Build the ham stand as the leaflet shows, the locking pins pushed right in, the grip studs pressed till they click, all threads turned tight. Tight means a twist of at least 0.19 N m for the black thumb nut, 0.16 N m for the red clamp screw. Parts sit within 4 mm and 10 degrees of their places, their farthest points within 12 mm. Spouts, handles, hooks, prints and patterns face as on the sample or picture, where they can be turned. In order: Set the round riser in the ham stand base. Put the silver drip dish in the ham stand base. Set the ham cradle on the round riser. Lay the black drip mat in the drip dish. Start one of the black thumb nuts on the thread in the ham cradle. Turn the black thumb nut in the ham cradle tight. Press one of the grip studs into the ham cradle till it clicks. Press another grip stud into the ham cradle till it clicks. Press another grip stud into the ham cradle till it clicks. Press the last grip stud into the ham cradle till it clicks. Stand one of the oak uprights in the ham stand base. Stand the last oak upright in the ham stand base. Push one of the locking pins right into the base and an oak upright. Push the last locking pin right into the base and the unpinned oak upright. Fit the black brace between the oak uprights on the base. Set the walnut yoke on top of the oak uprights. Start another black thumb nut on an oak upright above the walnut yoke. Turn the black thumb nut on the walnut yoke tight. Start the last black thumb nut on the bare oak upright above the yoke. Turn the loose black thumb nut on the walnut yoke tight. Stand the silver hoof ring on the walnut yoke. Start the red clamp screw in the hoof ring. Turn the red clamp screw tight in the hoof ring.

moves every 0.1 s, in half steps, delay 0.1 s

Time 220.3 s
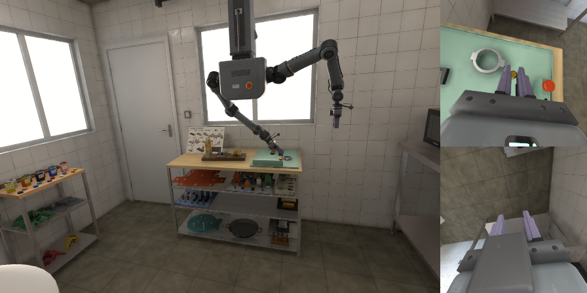C515 R702584649500600500532500595040e667456616 L622644709567571478472497404015e519551750

R476504572500498500500 L390466532466462511500
R465518598 L381468534464458511500
R456524610500498500500 L379468534462458510500
R450524615 L379468534461458512500
R448526614500498500500 L381470534461460512500
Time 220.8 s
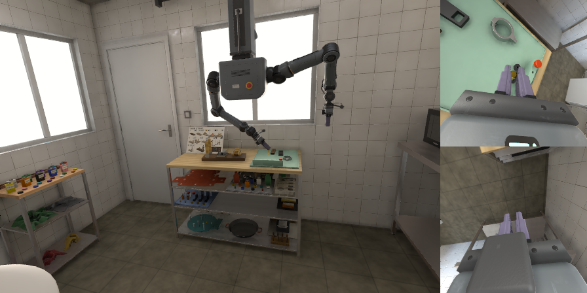C515 R694585669500600500531500595006e673462622 L593635718568571480507466406015e485549761

R444526613 L381470532462460510500
R439526610500498500500 L379470534462458510500
R434528606500496500500 L377470533462458510500
R429528603 L381470534462460510500e388436484
R425528600500498500500 L381470532462460510500e398428481
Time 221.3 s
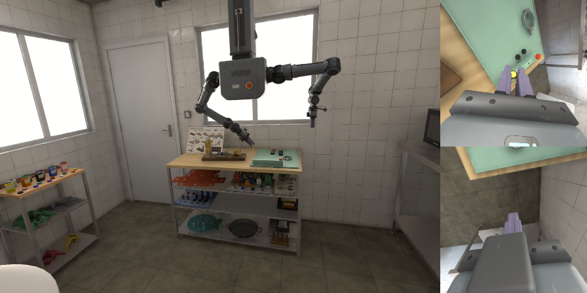C515 R678592700500600500529500596000e685482639 L560626727568571481545439434015e450538760

R422528597500498500500 L383468535462458510500e402424471
R415530591500498500500 L381468534462458510500e408420465
R409530585500498500500e492576606 L381470534462460510500e418416459
R406530580500496500500e483564609 L381470532462460508500e427414455
R401528577e479544617 L381468532462460508500
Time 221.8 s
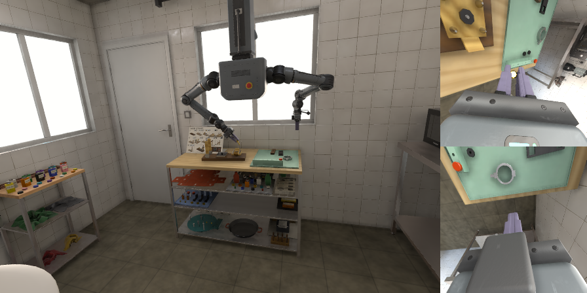C515 R656600726500600500527500596000e686506665 L527617736568571482568429482015e424517752

R395530567500498500500e473526621 L379468534462460510500
R394528562e462516624 L382468537462458510500
R390530555500498500500e453514622 L383470535462458508500
R387530550500496500500e441516617 L379470534462460508500
R385528543e430524605 L379472534462460508500
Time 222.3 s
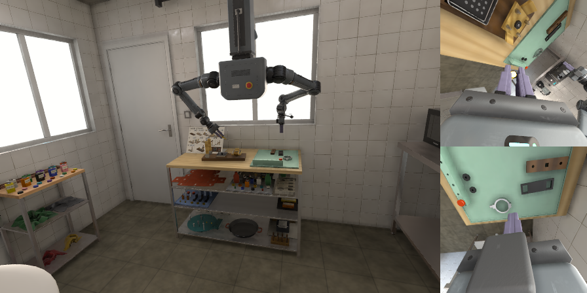C515 R627609744500600500525500597000e677514698 L494608746569571484571438534015e409494738

R380526538500498500500e421522599 L381476534462458508500
R378528529500498500500e415520591 L381486534461458508500
R377528525500498500500 L379500535460460510500
R377526518500498500500 L383522535462460508500
R376526514500496500500 L390546530465462507500
